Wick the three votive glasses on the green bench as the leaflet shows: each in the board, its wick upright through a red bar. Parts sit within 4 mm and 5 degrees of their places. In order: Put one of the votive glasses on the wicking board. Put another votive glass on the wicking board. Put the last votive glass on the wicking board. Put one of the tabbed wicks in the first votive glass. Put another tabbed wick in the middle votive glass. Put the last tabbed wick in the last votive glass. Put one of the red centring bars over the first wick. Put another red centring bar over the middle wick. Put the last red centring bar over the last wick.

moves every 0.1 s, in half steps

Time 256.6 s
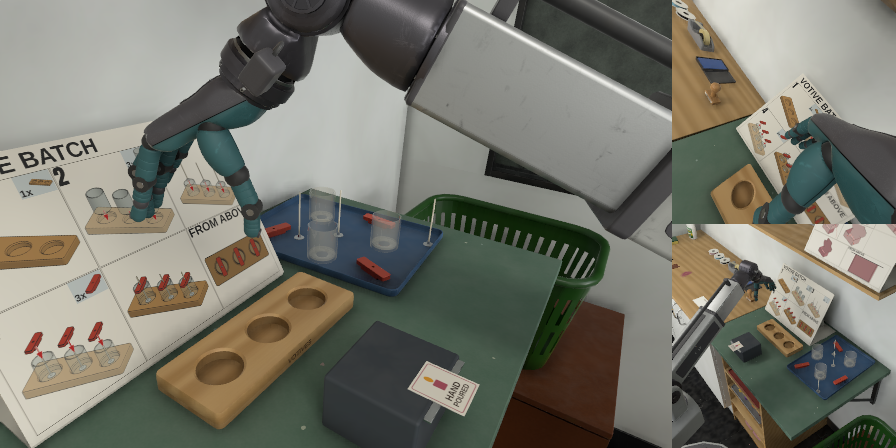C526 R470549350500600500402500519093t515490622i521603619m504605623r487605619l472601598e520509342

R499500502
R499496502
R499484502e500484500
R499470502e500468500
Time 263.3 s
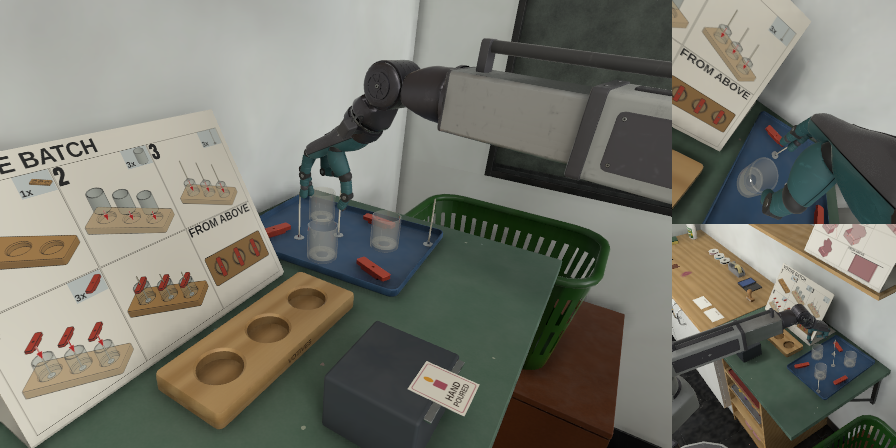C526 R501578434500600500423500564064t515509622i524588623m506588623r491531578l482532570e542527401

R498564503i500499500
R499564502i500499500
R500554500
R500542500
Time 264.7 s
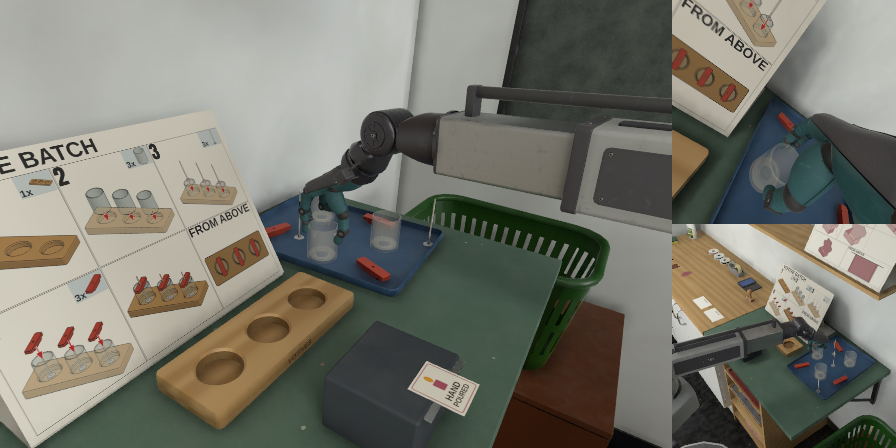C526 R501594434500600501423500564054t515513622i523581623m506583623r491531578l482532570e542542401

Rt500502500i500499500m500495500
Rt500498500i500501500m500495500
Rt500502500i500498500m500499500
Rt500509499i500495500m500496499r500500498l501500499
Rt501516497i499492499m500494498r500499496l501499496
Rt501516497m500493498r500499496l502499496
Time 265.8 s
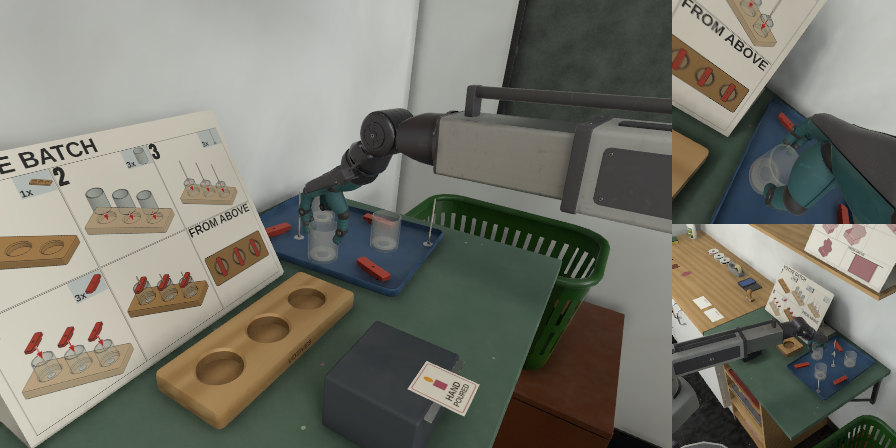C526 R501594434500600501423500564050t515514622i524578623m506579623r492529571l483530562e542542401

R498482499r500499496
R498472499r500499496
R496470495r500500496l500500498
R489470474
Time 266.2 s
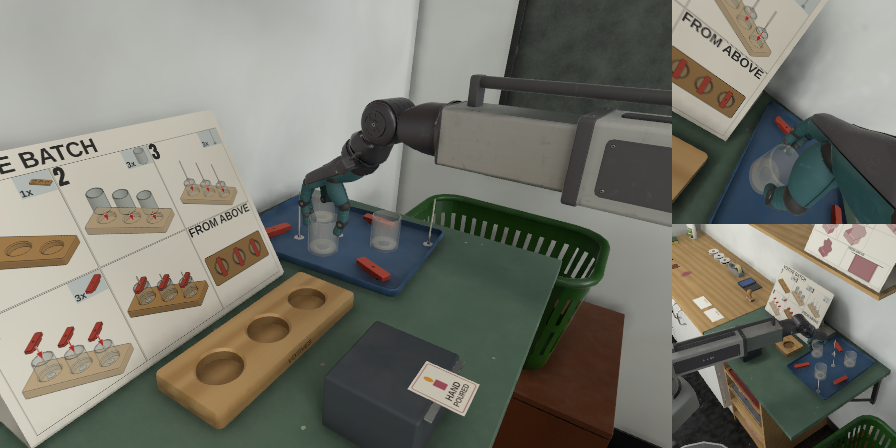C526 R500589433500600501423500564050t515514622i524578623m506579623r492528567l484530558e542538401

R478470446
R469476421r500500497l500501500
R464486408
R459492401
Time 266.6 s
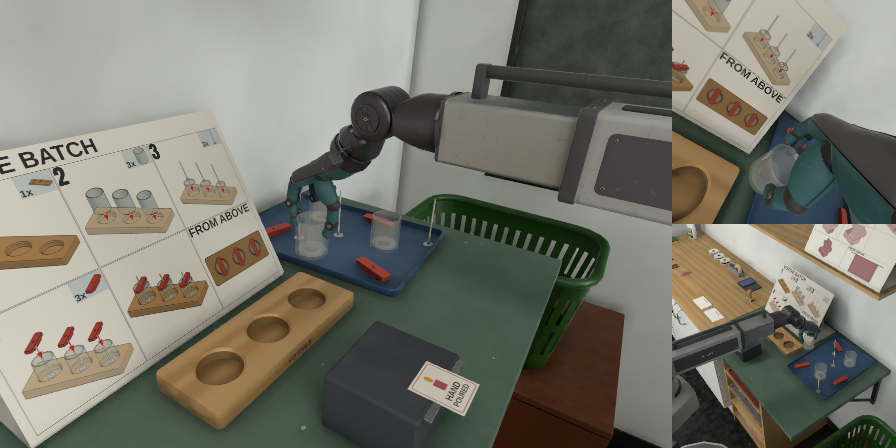C526 R495584418500600501423499564050t515514622i524578623m506579623r492528565l483531556e538534387

R459494399
R459496399
R460496400
R460496400
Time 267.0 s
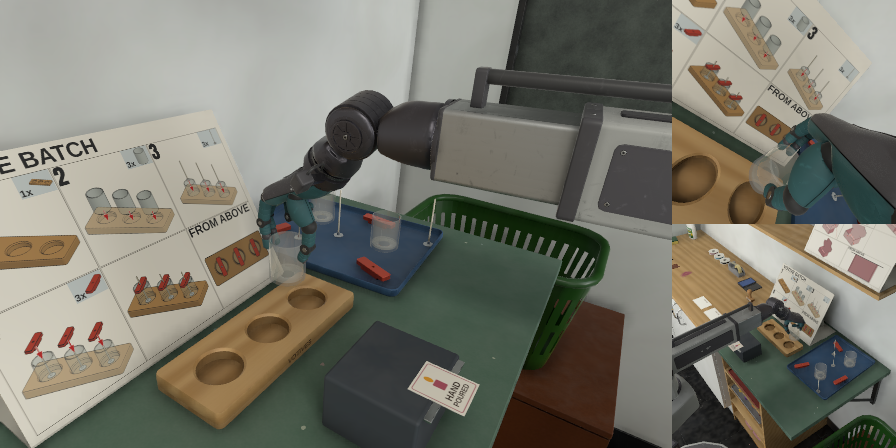C526 R486583396500600501423499564049t515514622i524578623m506579623r492528565l483531556e532533369

R460494400
R460494400
R460496400
R461496403
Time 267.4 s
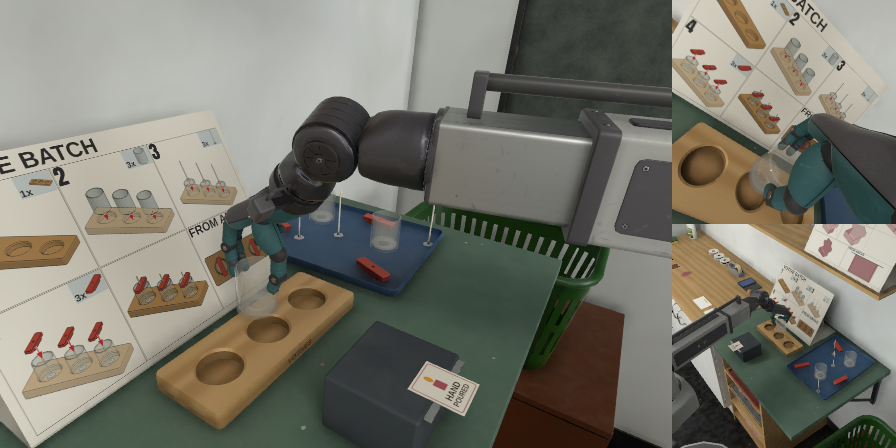C526 R478582374500600501423499564049t515514622i524578623m506579623r492528565l483531556e525532350

R464496408
R471496426
R480498450
R488498473
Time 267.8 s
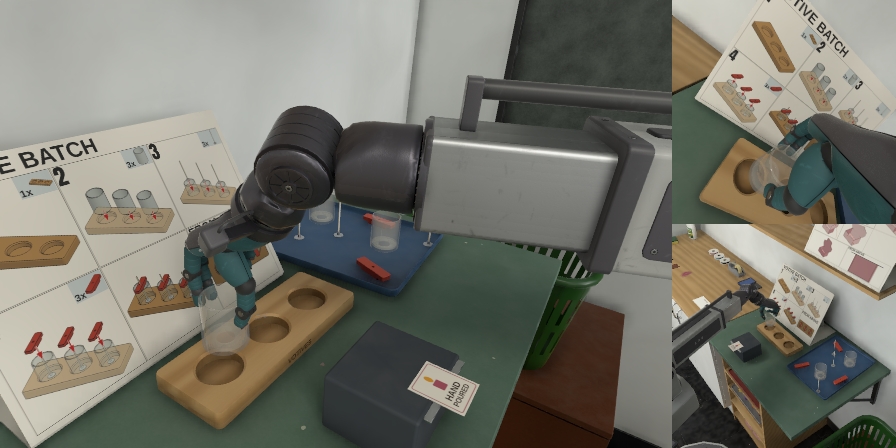C526 R472582358500600501423499564049t515514622i524578623m506579623r492528565l483531556e520532337

hold
hold
hold
hold
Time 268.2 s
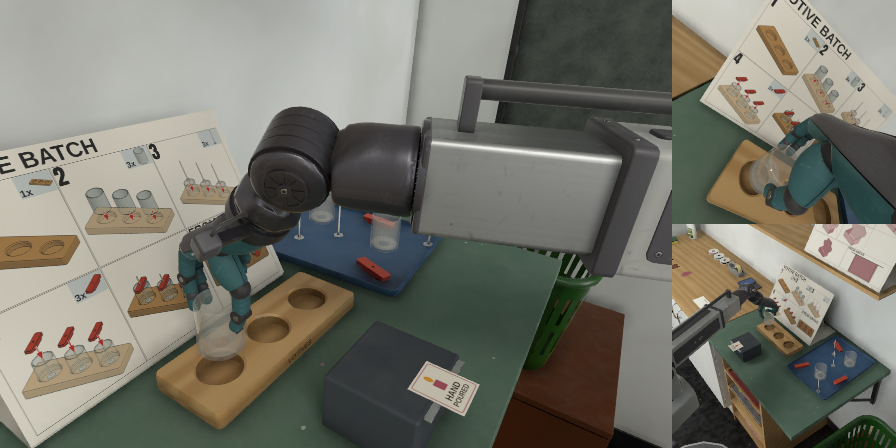C526 R471581357500600501423500563049t515514622i524578623m506579623r492528565l483531556e519531336

hold
R500500503
hold
hold
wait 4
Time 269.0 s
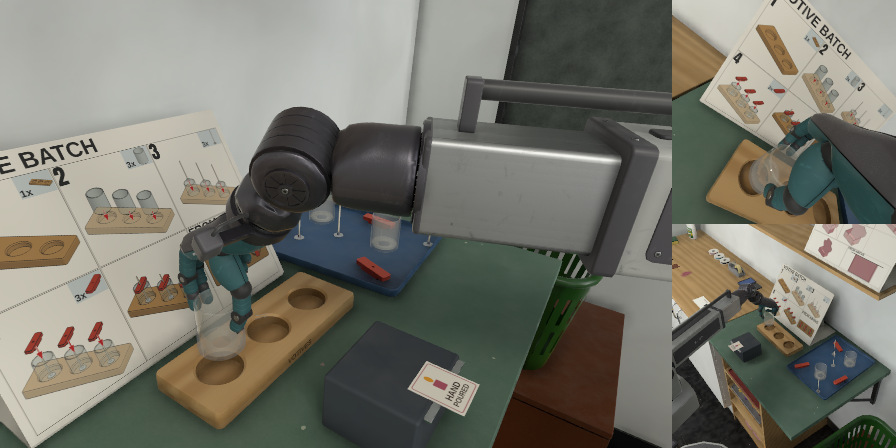C526 R471582357500600501423500563049t515514622i524578623m506579623r492528565l483531556e520532336

R496510502
R493520500
R493526500
R496526499
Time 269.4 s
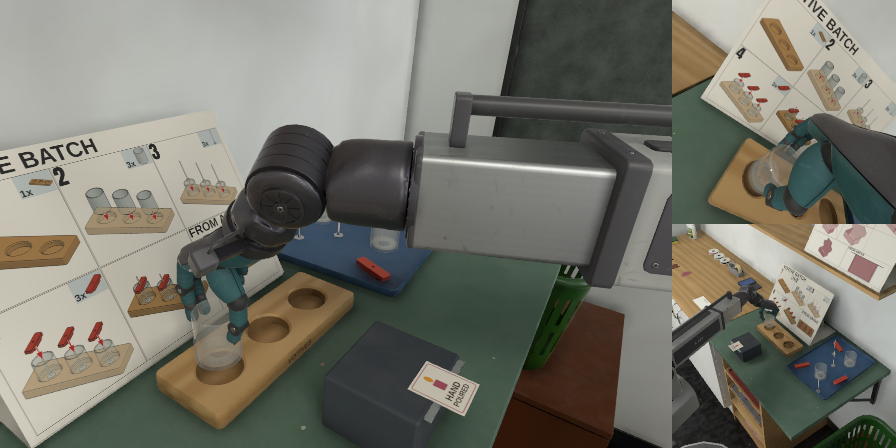C526 R470586357500600501423500563049t515514622i524578623m506579623r492528565l483531556e519535336

R497524500
R499520502
R499516502
R500514503
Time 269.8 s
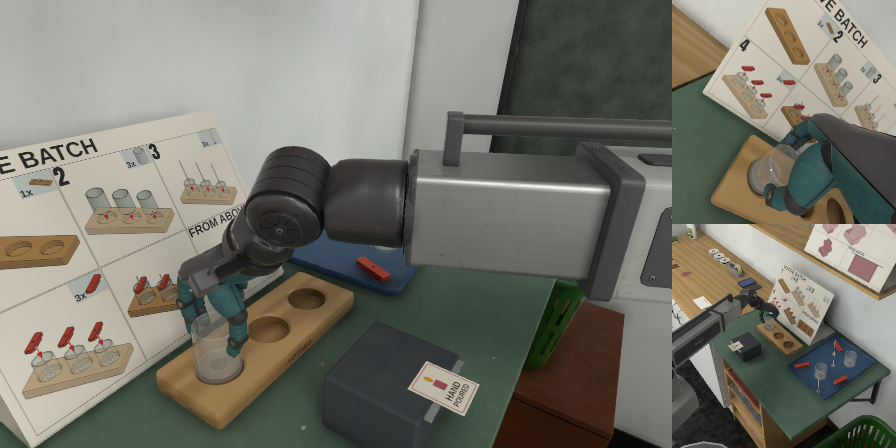C526 R470590356500600501423500563049t515514622i524578623m506579623r492528565l483531556e518538336

R500514503
R499514502
hold
R500502500
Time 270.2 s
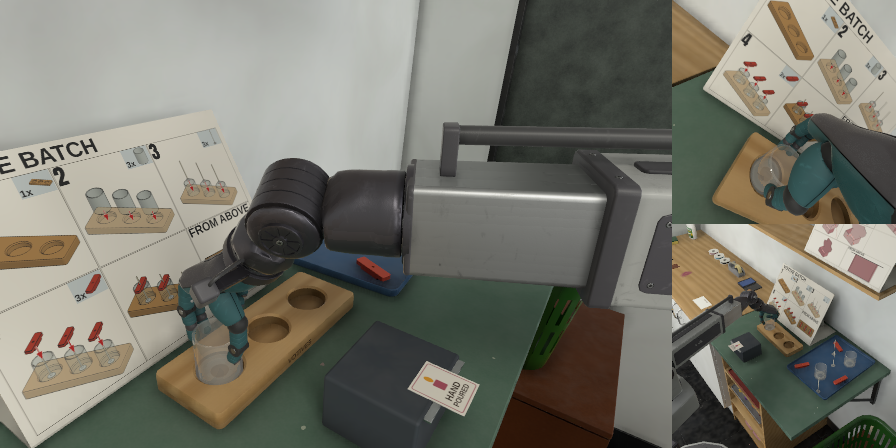C526 R470593357500600501423500563049t515514622i524578623m506579623r492528565l483531556e518541336

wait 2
Rt501512498i499493500m500493499
Rt500504500i500498500m500498500r500500499
Rt500499500i500501500m500501500r500499500
Rr499500500
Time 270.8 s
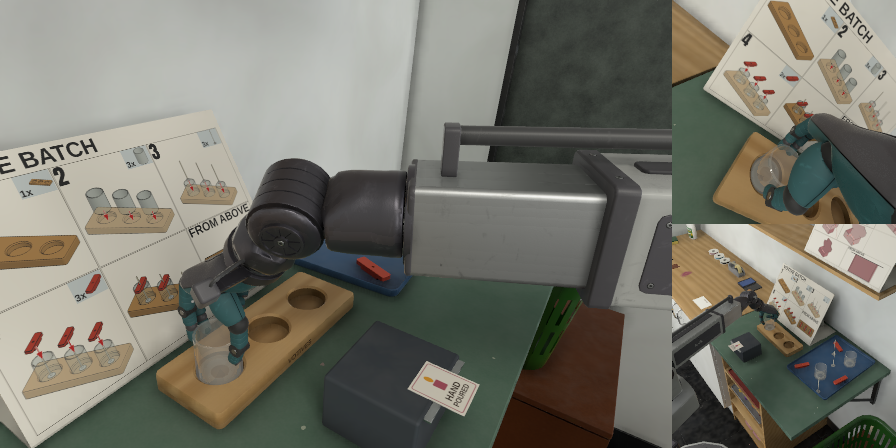C526 R470593357500600501423500563052t515513622i524579623m506580623r492528565l483531556e518541336

R499500502i500501500m500501500r500500499
Rt500499500i500501500m500501500r500501500
Rt500497500i500503500m500503500
Rt500493500i500507500m500506500r500500503l500499504
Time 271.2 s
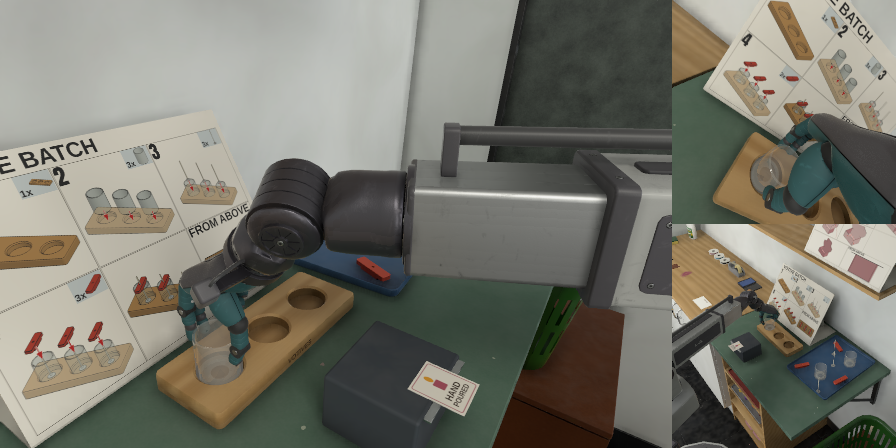C526 R470593357500600501423500563055t515511622i524581623m506582623r492529565l483531557e518541336

Rt500493500i500509500m500507500r500501505l500500504
Rt500496500r500501505l500500508
Rm500503500r500501504l500500505
Rr499501503l500500506
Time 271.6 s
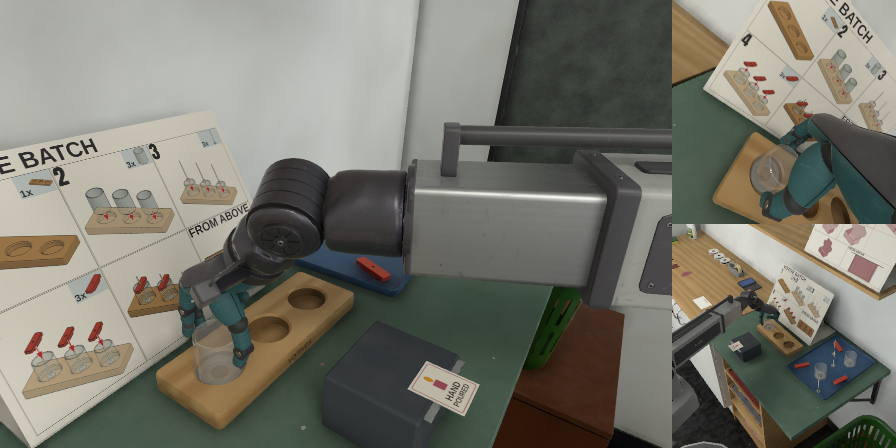C526 R470593357500600501423500563069t515505622i524590623m506589623r492530572l483531564e518541336

R499498502r499501503l500500505
R499486502r500501503
R500474503r500501503
R502470504r500501502l500501502
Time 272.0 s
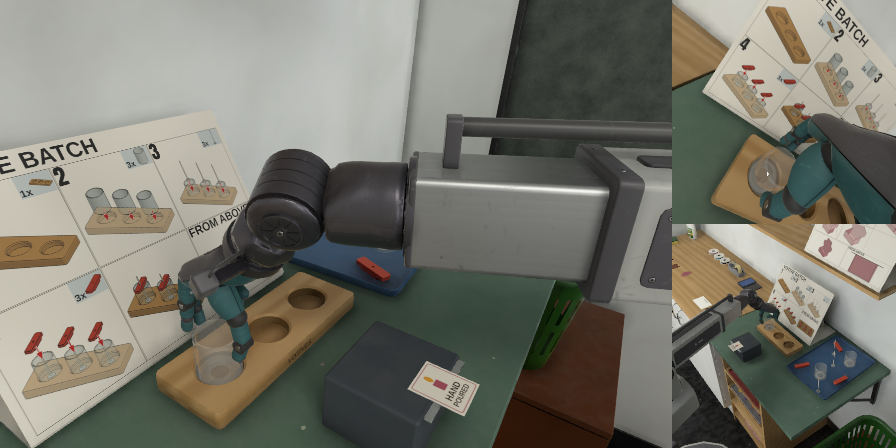C526 R470590357500600501423500563070t515505622i524590623m506589623r492531576l482531568e518538336

R506472512
R520480533l500501502
R536488555
R551492576l500501502
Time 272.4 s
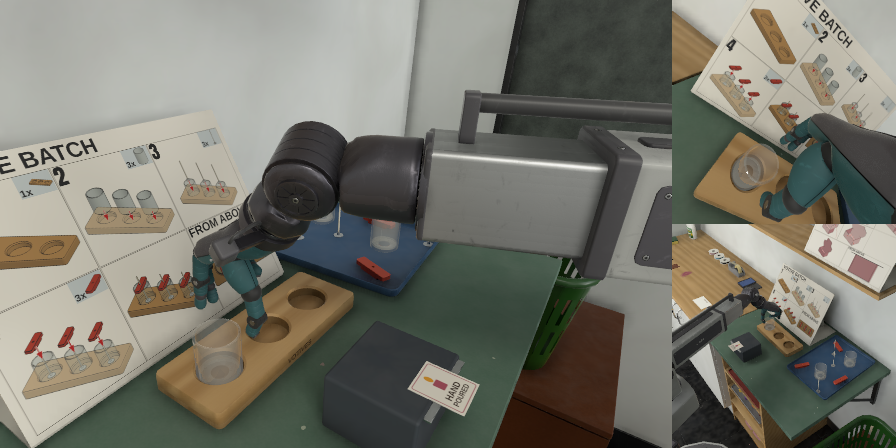C526 R475585363500600501423500563070t515505622i524590623m506589623r491532578l482532570e523535341

R558492589l500501501
R562494594
R563496595
R563498595
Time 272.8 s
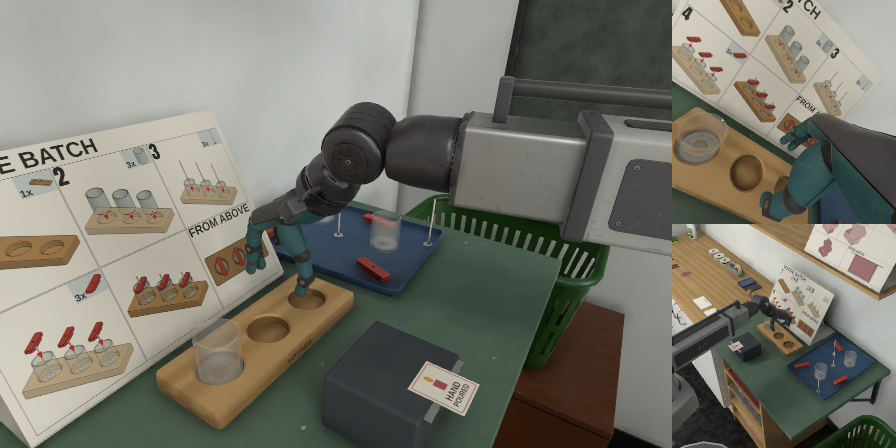C526 R488584383500600500423500563070t515505622i524590623m506589623r491532578l482532570e534533357

R562498594
R562498594500502500500
R562496594
R562496594
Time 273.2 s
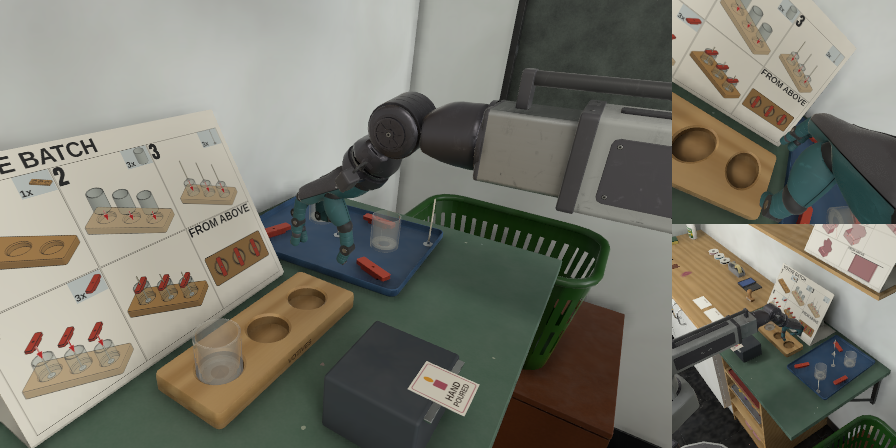C526 R501583403499600500423500564070t515505622i524590623m506589623r491532578l482532570e546533374

R561498591
R561500591
R562498594
R562498594
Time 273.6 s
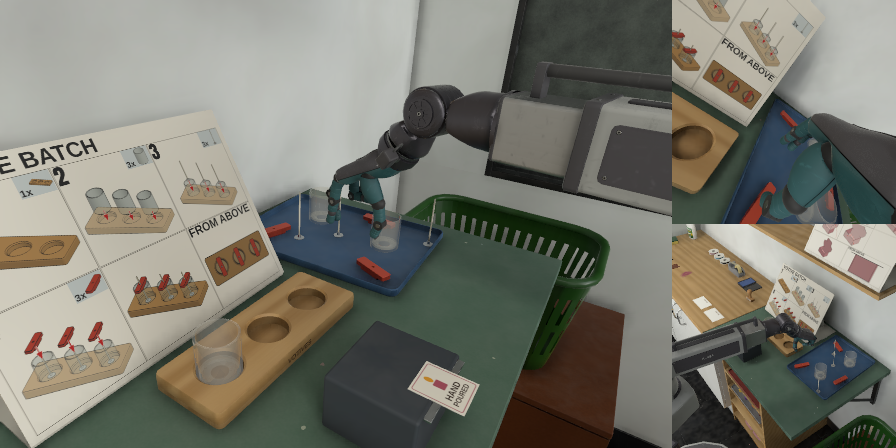C526 R515583423499600500423499564070t515505622i524590623m506589623r491532578l482532570e557532390

R560498593
R559498587
R553498580
R538498559
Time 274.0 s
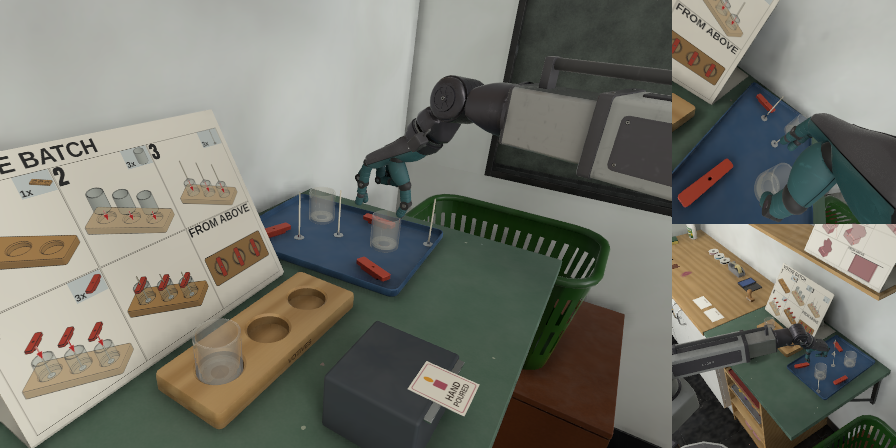C526 R528582442499600500423499564070t515505622i524590623m506589623r491532578l482532570e566532407

R522498537
R510500517
hold
R498500499
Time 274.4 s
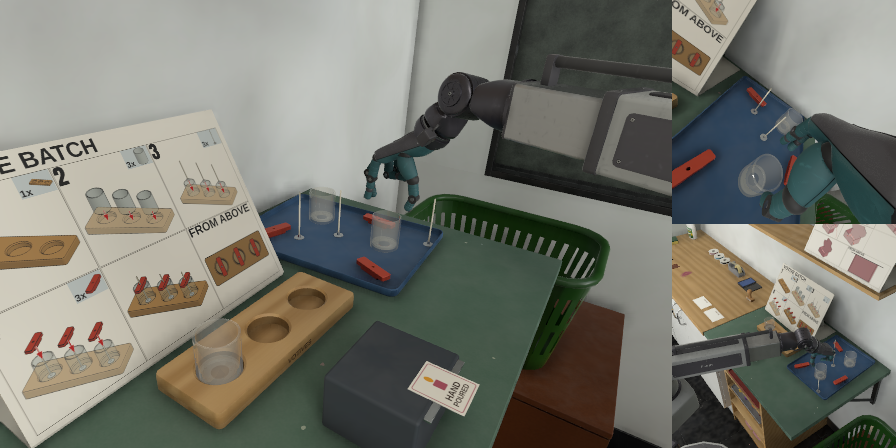C526 R531582447500600500423499564070t515505622i524590623m506589623r491532578l482532570e569532411

hold
hold
hold
R497500498
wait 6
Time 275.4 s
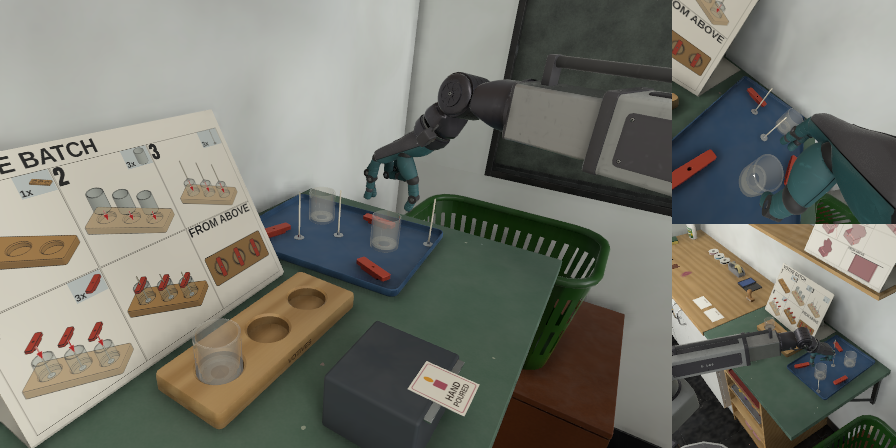C526 R531582447500600500423499564070t515505622i524590623m506589623r491532578l482532570e569532411

R497514500498500499500t500502500i500498500m500498500
R497528500t500505500i500499500
R497540500t500501500m500499500
R499544502t500502500i500498501m500499500
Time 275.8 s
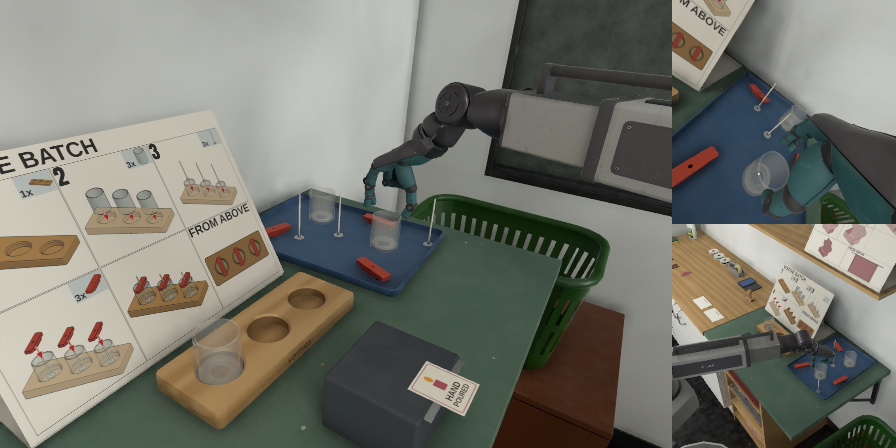C526 R531587447500600500423500564065t515508622i524588623m506588623r491532578l482532570e568536411

R499542502t500499500i500499500
R498532499
R498518499
hold
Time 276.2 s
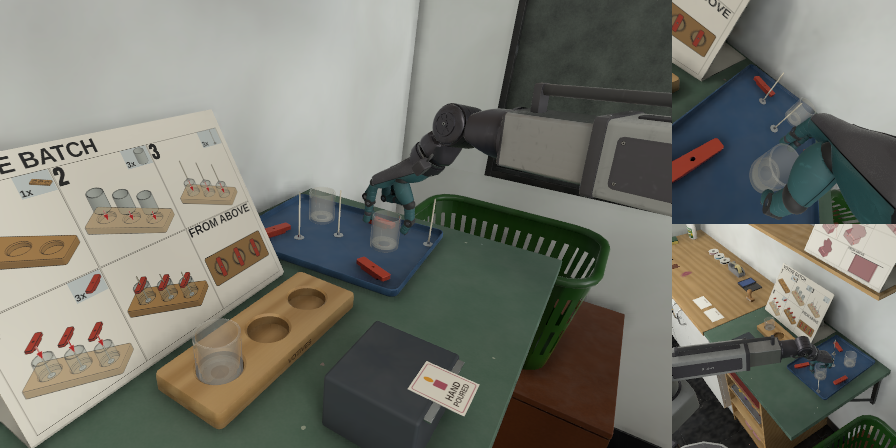C526 R531594447500600500423500564065t515507622i524588623m506587623r491532578l482532570e568542411

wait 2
Rt500504500m500497500
Rt500505500i500498500m500495500
Rm500495500
Rt500503500i500497500m500495500
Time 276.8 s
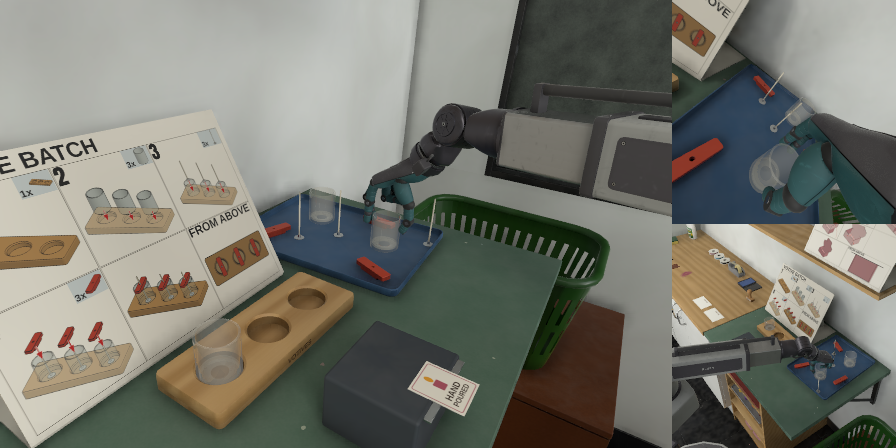C526 R531594447500600500423500564060t515511622i524586623m506584623r491532578l482532570e568542411

Ri500497500m500495500
Rt500502500i500497500m500495500
Rt500502500i500497500m501500500
Rt500498500i500497500
Ri500497500
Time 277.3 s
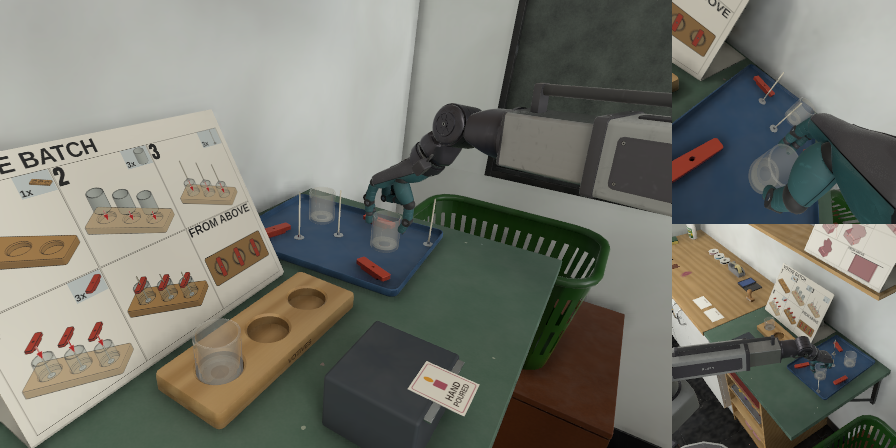C526 R531594447500600500423500564054t515512622i524581623m507581623r491532578l482532570e568542411

Ri500497500
Ri500497500
Ri500497500
Ri500497500
Rt500505500i499500500m499498500
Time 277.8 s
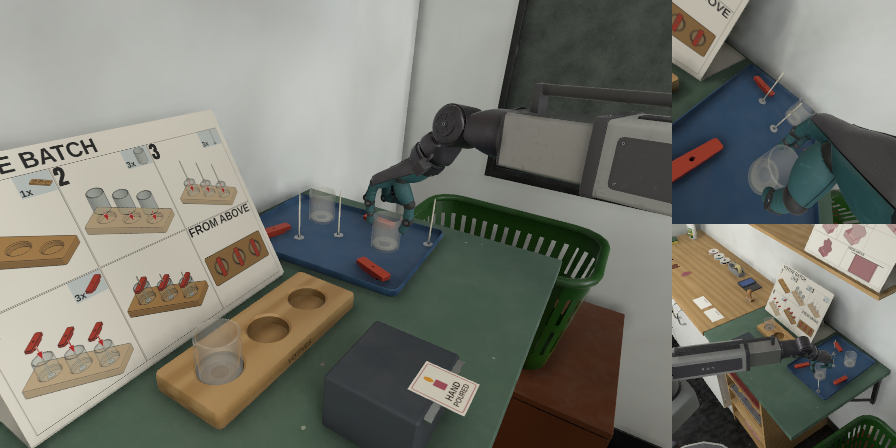C526 R531594447500600500423500564054t515510622i524578623m507581623r491532578l482532570e568542411

Rt500511499i499497500m499495499r500499498l501500499
Rt501516497i499494499m500492498r500499496l501499496
Rt501516497i500492499m500492498l502499496
Ri500491499m500491498r500499496l502499496
Rt501515497r500499496l502500496
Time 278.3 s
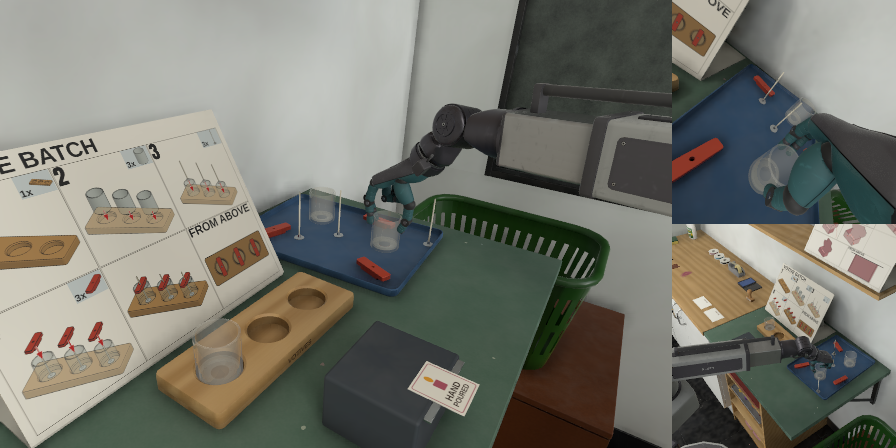C526 R531594447500600500423500564050t515514622i524578623m506579623r492531574l483531565e568542411

Rr500499496l501499496
Rr500499496l501499496
R498494499r500499496l500499496
R498482499r500499496
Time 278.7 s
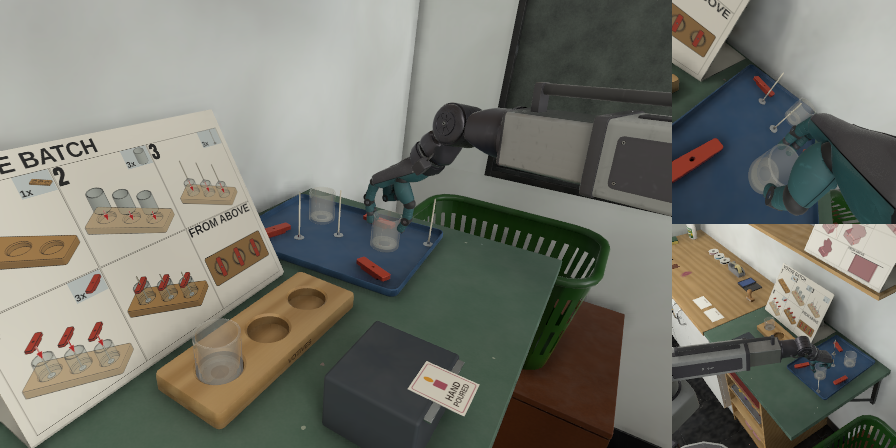C526 R531593447500600500423500564049t515514622i524578623m506579623r492529569l484530560e568541411

R495472496r500499496
R492472491r500500496l501501499
R479474472
R463476447r500500496l500501499
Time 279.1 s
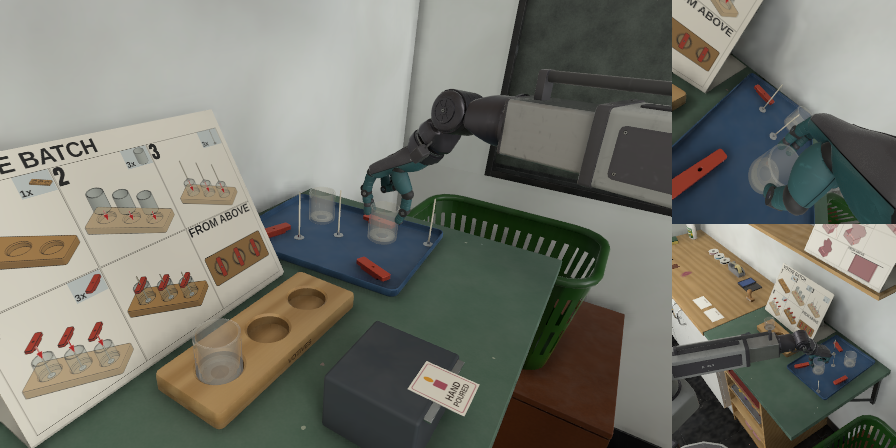C526 R528587443500600500423500564049t515514622i524578623m506579623r492529566l484531557e567537409

R448482426
R441488413
R437492407
R436494409
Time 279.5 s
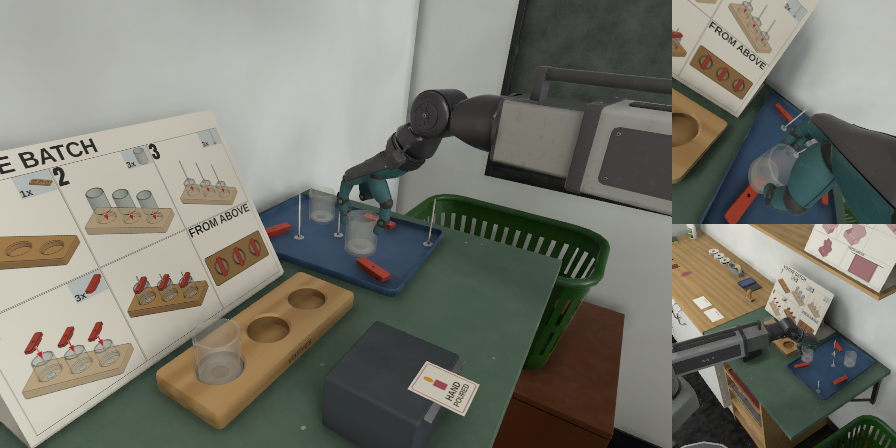C526 R516585424500600500423500564049t515514622i524578623m506579623r492529564l483531557e558534393

R436496409
R436496409
R437498407
R437498407
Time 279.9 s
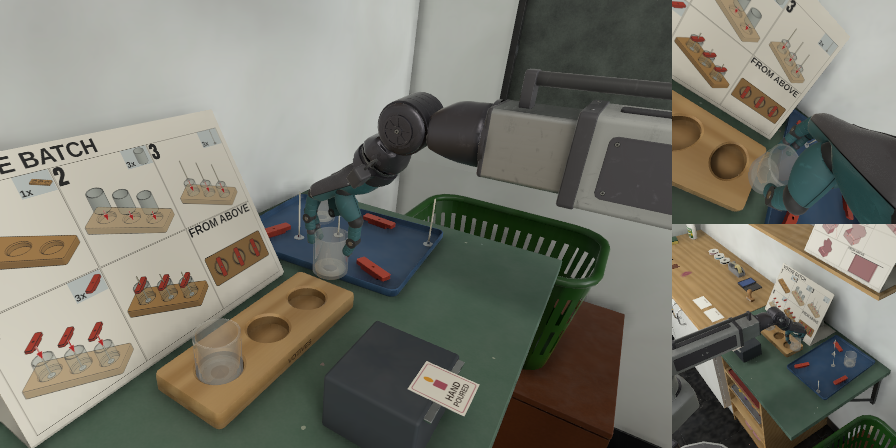C526 R502584404500600500423500564049t515514622i524578623m506579623r492529564l483531557e547534376

R436498409
R436498409
R439498411
R441498415
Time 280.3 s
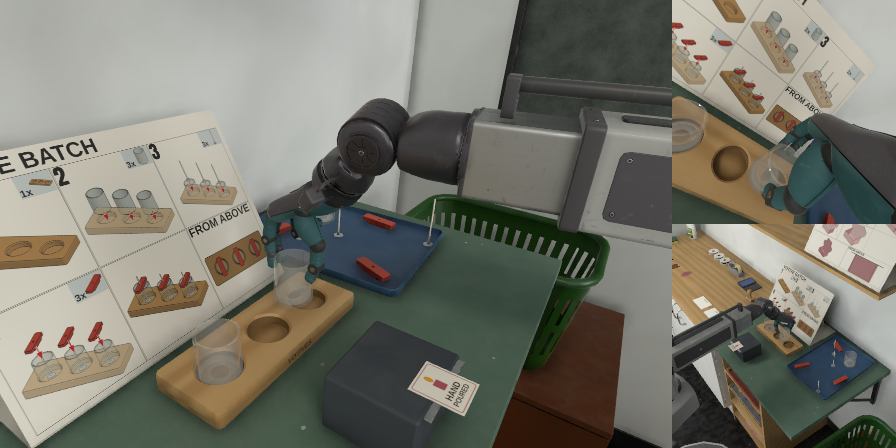C526 R489584384500600500423500564049t515514622i524578623m506579623r492529564l483531557e536533360

R452498431
R468500453
R482500477
R492500491
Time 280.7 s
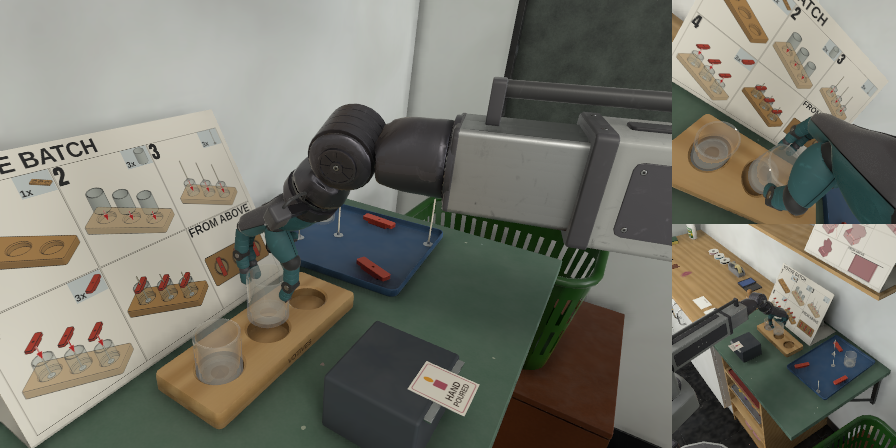C526 R483584375500600500423500564049t515514622i524578623m506579623r492529564l483531557e530533351

hold
hold
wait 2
Rt500515497i499491499
R502500504
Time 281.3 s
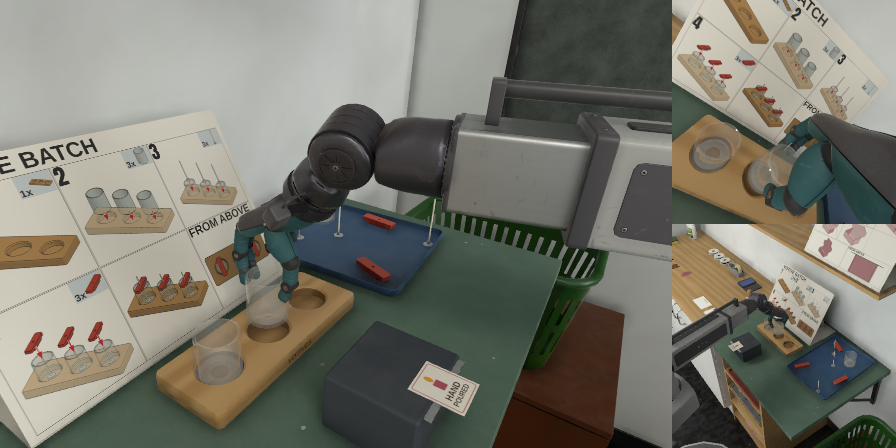C526 R483584375500600500423500564049t515514622i524578623m506579623r492529564l483531557e530533351

hold
hold
hold
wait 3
R497510500
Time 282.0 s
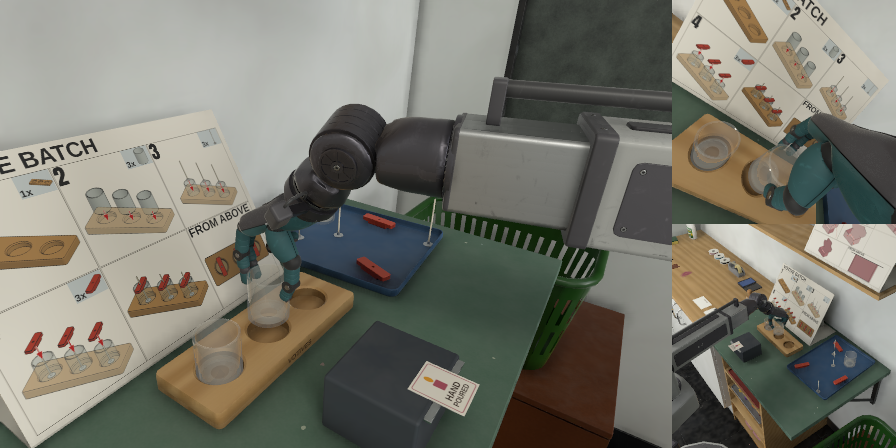C526 R483584375500600500423500564049t515514622i524578623m506579623r492529564l483531557e530533352

R496520502
R498522503
R499518502
R499518502
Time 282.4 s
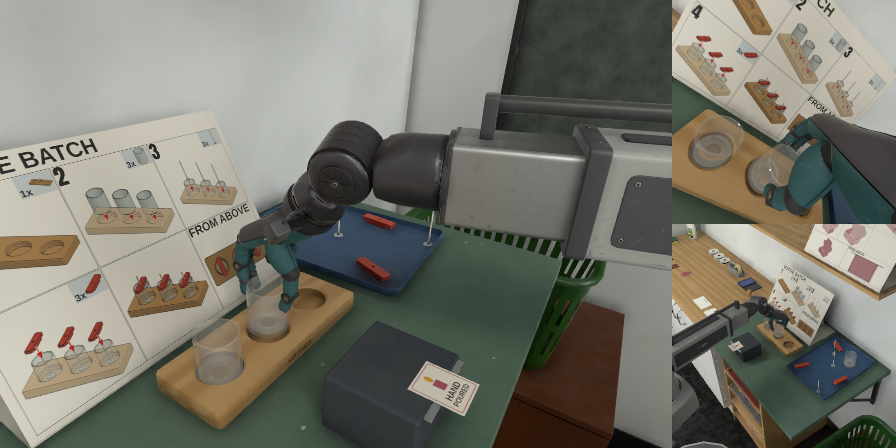C526 R483589376500600500423500564049t515514622i524578623m506579623r492529564l483531557e530537352

R499518502
R499516502
R500514500
R500510500
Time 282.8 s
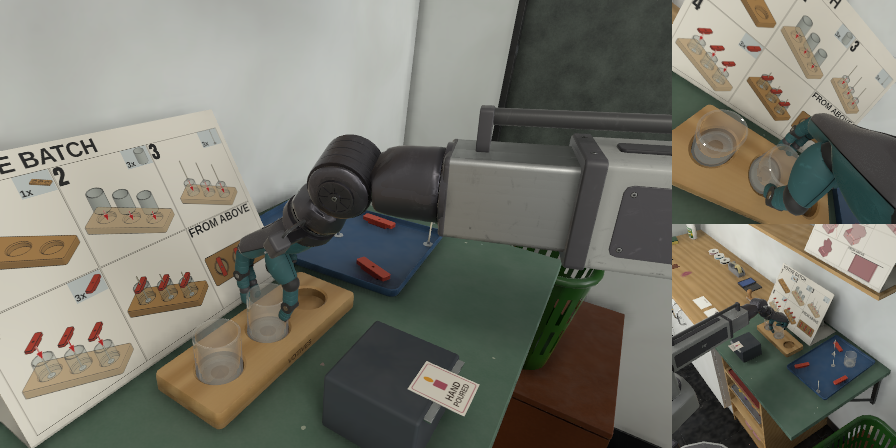C526 R483592376500600500423500564049t515514622i524578623m506579623r492529564l483531557e530540352

hold
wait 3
R499500502t500508499i499496500m500496499r500500499
Rt499500500i500499500m499500500r500499500
Rt500499500i500501500m500501500r499500500
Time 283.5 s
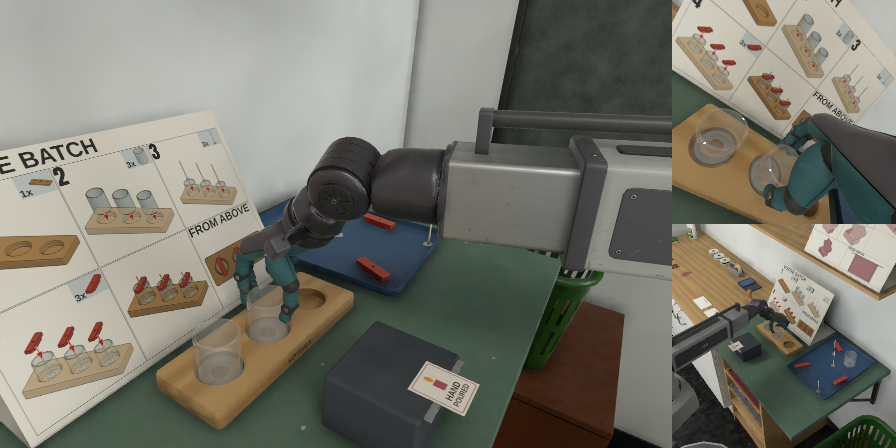C526 R483592376500600500423500564052t515513622i524579623m506580623r492528565l483531557e530540352

Rr500501500
Rt500499500i500501500m500501500r500501500
Ri500501500m500501500
Rt500495500i500505500m500505500
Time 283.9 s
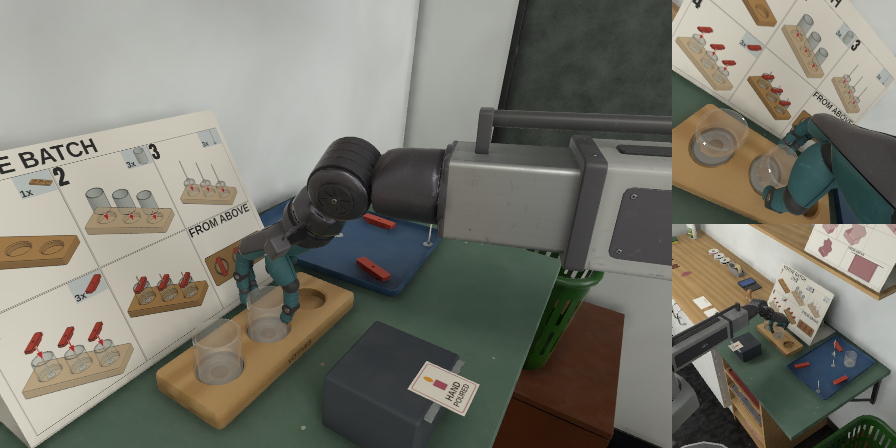C526 R483592376500600500423500564055t515511622i524580623m506581623r492529565l483531557e530540352

Rt500493499i500509500m500508500r500500505l499501504
Rm500507500r500499506l499500506
Rt500498500r499501509l500501510
Rr499502508l500501507
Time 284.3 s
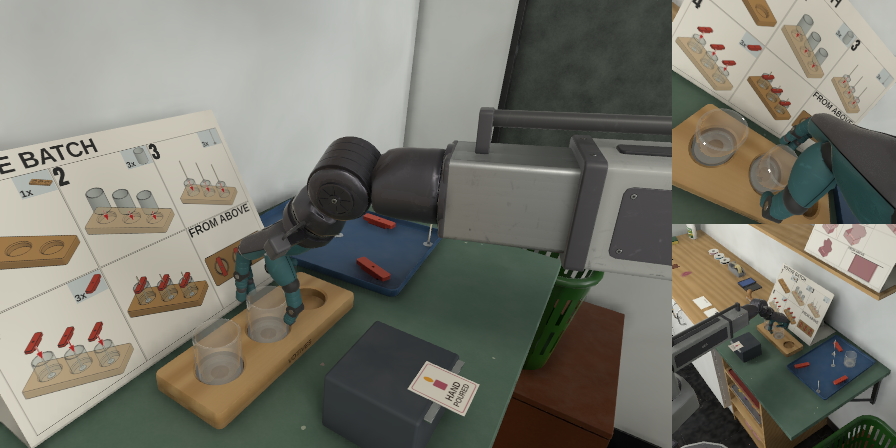C526 R483592376500600500423500564069t515505622i524589623m506589623r492529572l482531563e530540352

Rr500501504
R499494502r500501502l500501502
R499482502r500501502l500500504
R499472502
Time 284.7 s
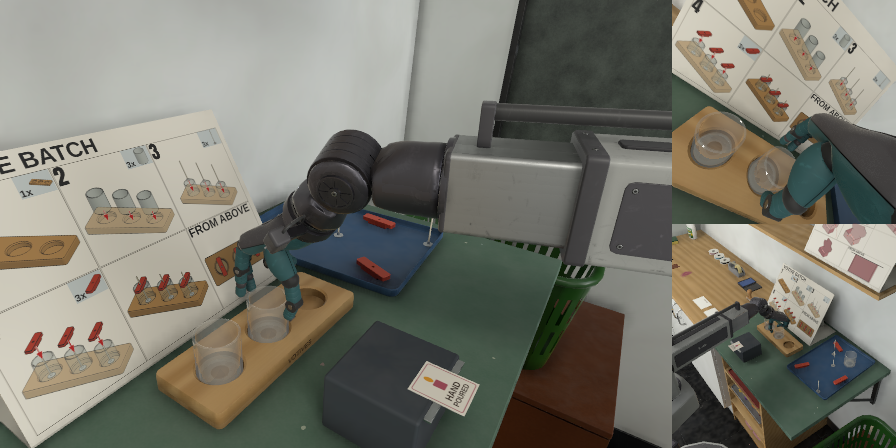C526 R483590376500600500423500564069t515506622i524589623m506589623r492531578l482532569e530539352

R500468500l500500502
R501462506
R501454516
R504450538l500500501
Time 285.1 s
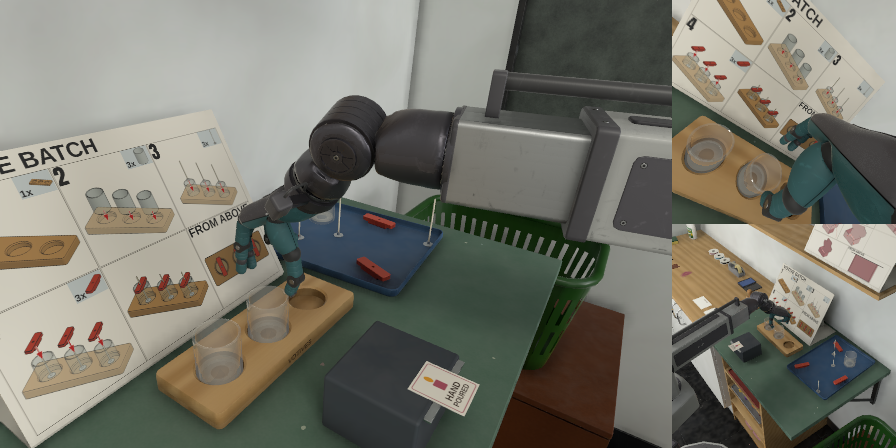C526 R483581378500600500423500564069t515506622i524589623m506589623r492531578l482532570e530532353

R509450567
R513458590
R515472599
R517482603
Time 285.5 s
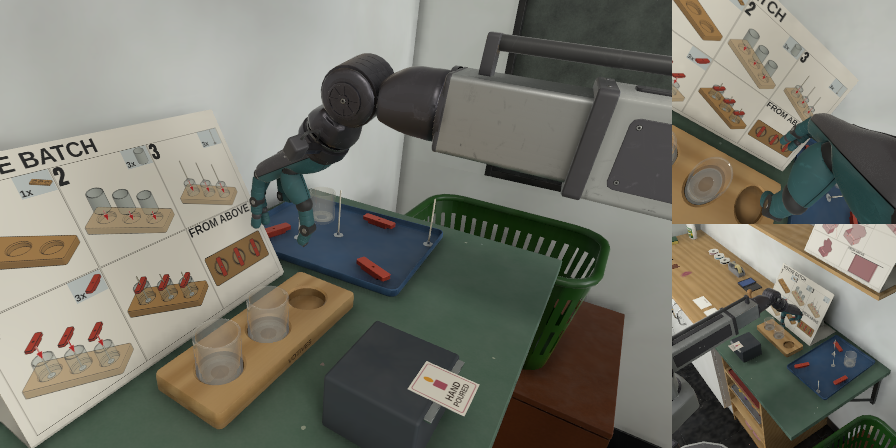C526 R486573397500600499423501564069t515506622i524589623m506589623r492531578l482532571e531524368

R517490603
R516496605
R516500605
R516500605
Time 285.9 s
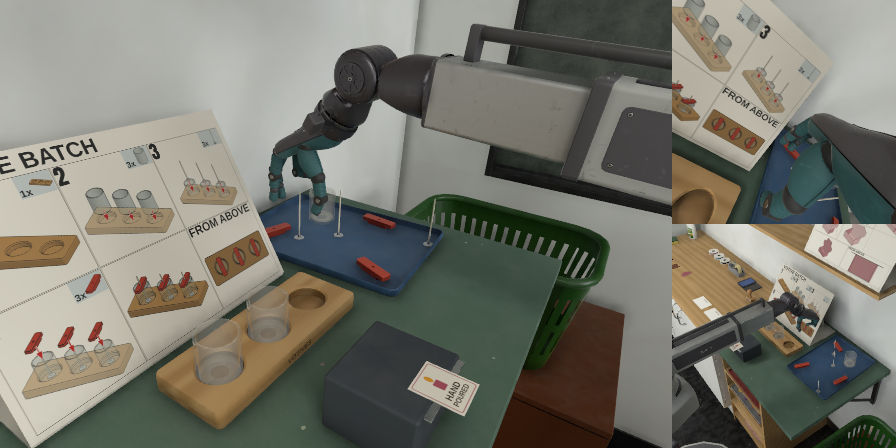C526 R490572419500600499423501564069t515506622i524589623m506589623r492531578l482532571e533523387

R517500603
R517500603
R517500603
R517502603
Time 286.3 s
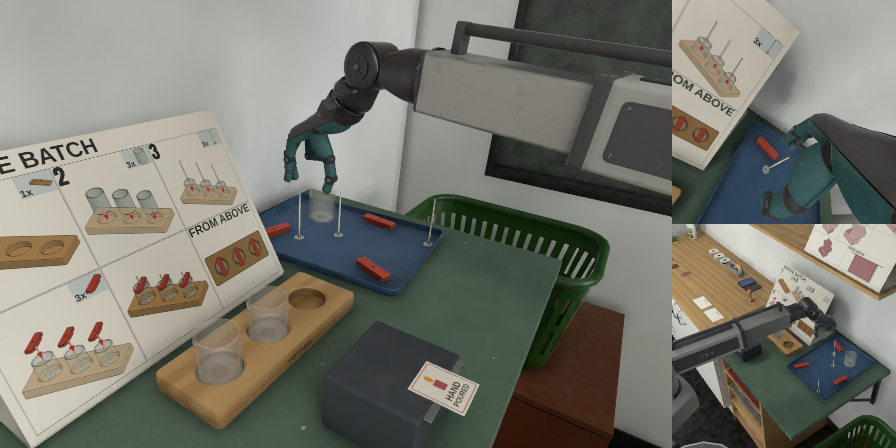C526 R494572442500600499423501564069t515506622i524589623m506589623r492531578l482532571e535523407

R516504602
R516508602
R517514603
R515522596
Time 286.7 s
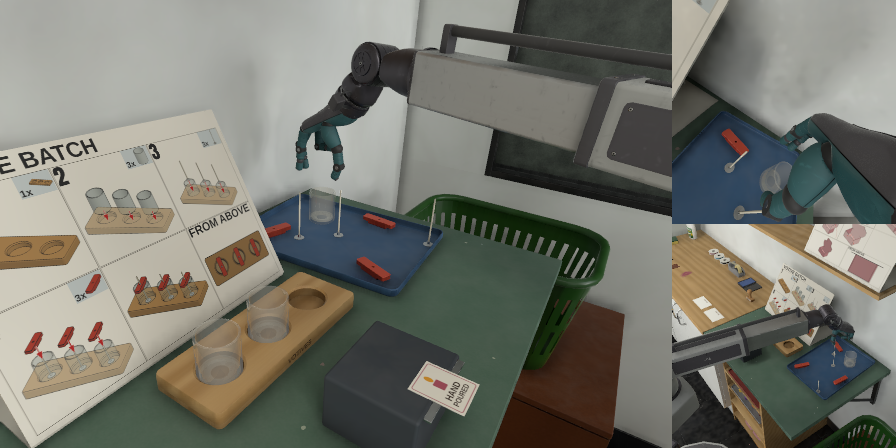C526 R498574464500600499423501564069t515506622i524589623m506589623r492531578l482532571e537524428

R513532585
R509536562
R505532534
R502522511
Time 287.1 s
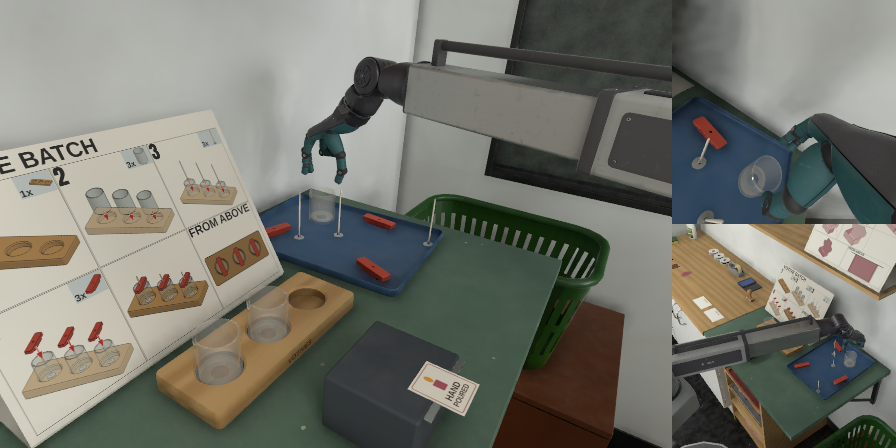C526 R499581476500600499423501564069t515506622i524589623m506589623r492531578l482532571e538530440

hold
hold
hold
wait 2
R497500498
